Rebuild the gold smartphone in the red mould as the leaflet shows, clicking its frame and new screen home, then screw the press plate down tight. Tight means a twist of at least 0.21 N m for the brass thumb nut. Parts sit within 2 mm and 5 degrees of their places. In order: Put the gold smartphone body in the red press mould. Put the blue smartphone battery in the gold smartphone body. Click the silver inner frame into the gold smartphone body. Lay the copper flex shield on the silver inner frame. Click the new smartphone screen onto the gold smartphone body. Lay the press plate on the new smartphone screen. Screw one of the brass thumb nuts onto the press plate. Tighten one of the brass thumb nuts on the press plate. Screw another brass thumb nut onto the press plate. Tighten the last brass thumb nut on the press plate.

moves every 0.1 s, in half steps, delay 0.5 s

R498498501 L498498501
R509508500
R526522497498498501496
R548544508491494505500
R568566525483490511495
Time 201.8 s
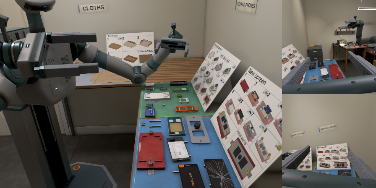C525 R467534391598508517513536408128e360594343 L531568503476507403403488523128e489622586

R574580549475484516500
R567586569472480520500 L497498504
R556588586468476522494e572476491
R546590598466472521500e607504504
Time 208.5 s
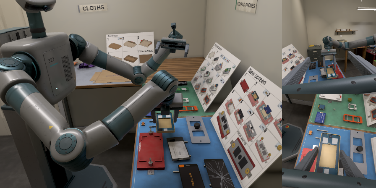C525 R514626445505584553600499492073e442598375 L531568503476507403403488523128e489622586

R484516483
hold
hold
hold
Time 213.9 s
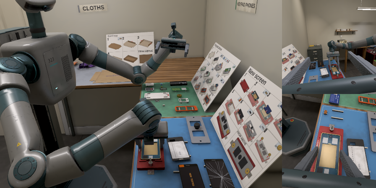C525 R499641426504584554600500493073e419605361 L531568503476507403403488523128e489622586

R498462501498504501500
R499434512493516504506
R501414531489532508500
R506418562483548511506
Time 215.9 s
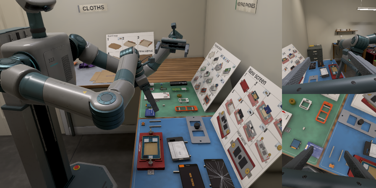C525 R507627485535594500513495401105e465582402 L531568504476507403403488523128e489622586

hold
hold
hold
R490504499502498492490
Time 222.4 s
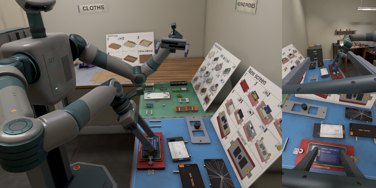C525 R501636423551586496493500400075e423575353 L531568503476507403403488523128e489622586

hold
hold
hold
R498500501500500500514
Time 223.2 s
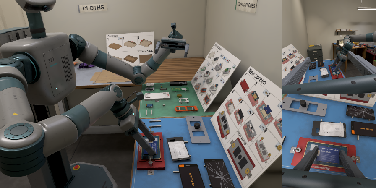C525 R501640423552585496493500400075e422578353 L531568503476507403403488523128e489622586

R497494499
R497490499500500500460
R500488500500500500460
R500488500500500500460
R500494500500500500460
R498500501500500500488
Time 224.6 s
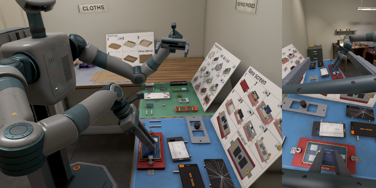C525 R501640423551586497493500400030e422577353 L531568503476507403403488523128e489622586

R518428499506564515540
R535438502506580515523
R548456504503588514524
R556474504499592510500e610482595
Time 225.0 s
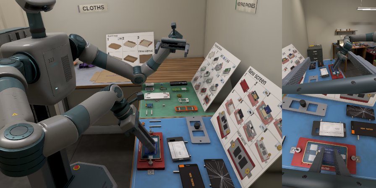C525 R501640423551586496493500400030e422578353 L531568503476507403403488523128e489622586

R559488504497592506500e608458603
R560498502492592502500e600438605
R562508501488592499500e591426614
R559522500485590494500e585434620
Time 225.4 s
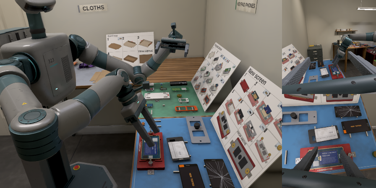C525 R504629422543589485463502407075e433571360 L531568503476507403403488523128e489622586

R552540499482586492500e578458624
R538552500483572489500e563488609
R527554499485554490500e545512583
R512542498491532491500e529522553
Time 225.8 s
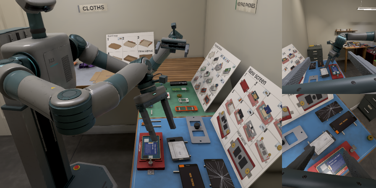C525 R515627423522590464418498444096e454562380 L531568503476507403403488523128e489622586

R505524497495514496500
hold
R497500499
hold
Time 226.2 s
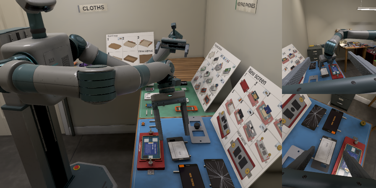C525 R523632423506586450401497484096e464557395 L532568504476507403403488523128e489622586

R497498499
hold
hold
R498498496
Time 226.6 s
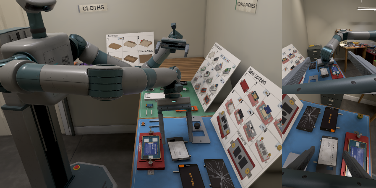C525 R525638423501584446400499498096e467559401 L531568504476507403403488523128e489622586

hold
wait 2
R498508496500500500482
R498518496
R498526496
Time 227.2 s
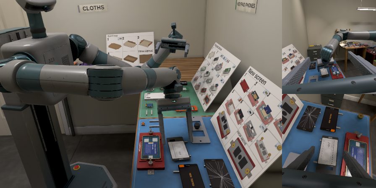C525 R525638423501584446400500497096e467559401 L531568504476507403403488523128e489622586

R499524498
R497518499
hold
R497504499
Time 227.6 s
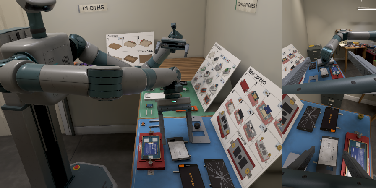C525 R525638423501584446400500497080e467559401 L531568504476507403403488523128e489622586

R497502499
R497500499502502499485
hold
hold
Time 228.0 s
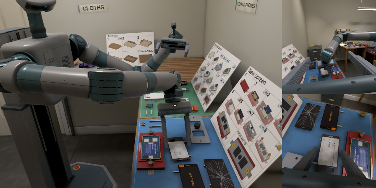C525 R525642422501584446400499497078e467562401 L531568504476507403403488523128e489622586

R497498499500500500500
R497498499500500500494
hold
hold
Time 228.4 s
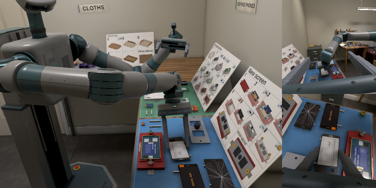C525 R525643422501584446400500498069e467562401 L531568504476507403403488523128e489622587

hold
hold
hold
R496498500
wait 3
R497478499
R496454497
R488422499499502498500e494450494
R472406499500506500500e494424497
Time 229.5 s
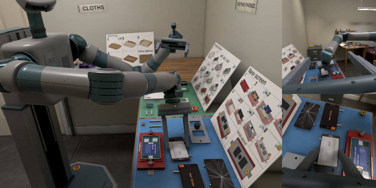C525 R525643423501584446400500498069e467562401 L531568504476507403403488523128e489622586

R442416502500508500500e485406490
R409442504500510500500e478412480
R385476505500512500500
R378498505499512503500e478464471
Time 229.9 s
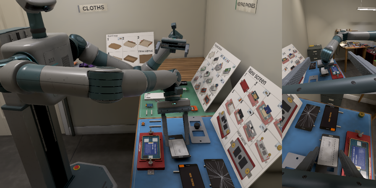C525 R525639423501584446400500498069e467560401 L531568504476507403403488523128e489622586

R395520504e484472483
R424530502499506503500e494488494
R455526501501504502500e499500498
R478516501
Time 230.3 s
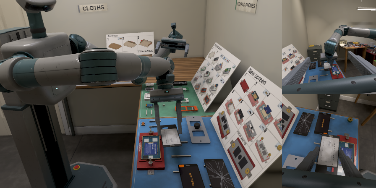C525 R516626423500584446400501502069e464546398 L531568504476507403403488523128e489622586

hold
hold
hold
R497498499
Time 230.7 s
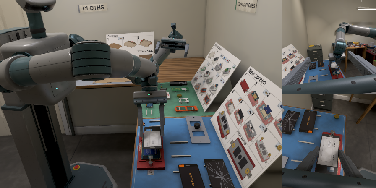C525 R500629424497584445400501506069e461541394 L531568504476507403403488523128e489622586

R499506498
R500520496
R500534496
R501540497
R499536498
R497524499
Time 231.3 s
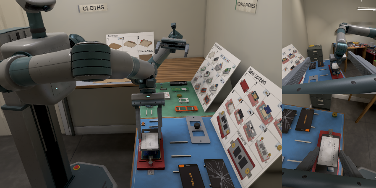C525 R498631424496584446400500507069e461541394 L531568504476507403403488523128e489622586

R497514499
hold
hold
hold
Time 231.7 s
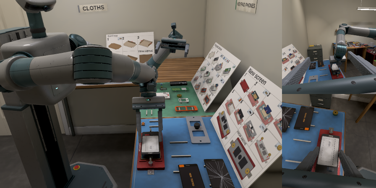C525 R499636424496584446400500507069e462545394 L531568504476507403403488523128e489622587

hold
R497500499500500500514
hold
hold
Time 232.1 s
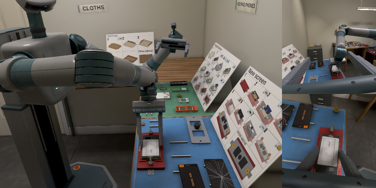C525 R499639424496584446400500507069e462546394 L531568504476507403403488523128e489622587

hold
R497494499
R498486496
R497482495500500500460
R496482493500500500460
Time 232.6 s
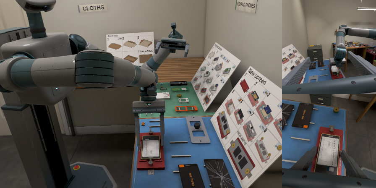C525 R499639424496584446400500507083e462547394 L531568504476507403403488523128e489622587

R494488494500500500462
R497498495
R498506496
R499510498
R497512499
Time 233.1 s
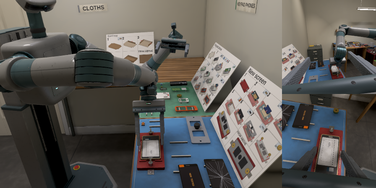C525 R499638424496584446400500507068e462546394 L531568504476507403403488523128e489622587

R497512499
R497512499
R497512499
R497510499
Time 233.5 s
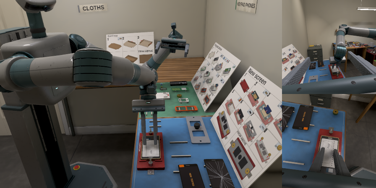C525 R498637423496584446400500507030e461546393 L531568504476507403403488523128e489622587

hold
hold
R497486499504494503500
R496464500509486509500
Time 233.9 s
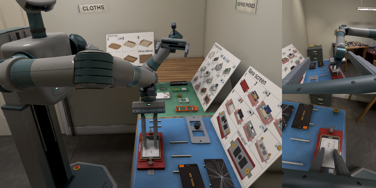C525 R498639423496584446400500507030e462547393 L531568504476507403403488523128e489622586

R496440505517466518500
R494426515524446528504e468452465
R495434528529432532500
R493450542531424533500
